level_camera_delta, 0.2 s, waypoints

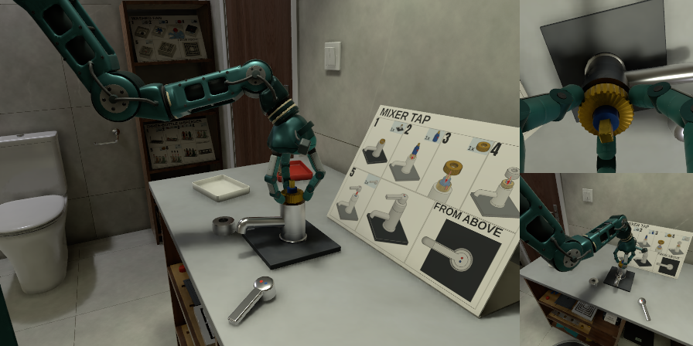R 54 290 751, -1 100 0, -94 -1 34, 46, tips 0 -31 153, 27 16 153, -27 16 152. Camera 1229, -1 31 95, 100 4 0

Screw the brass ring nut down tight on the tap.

R500500500500480499484t500499500i495497500m504498500
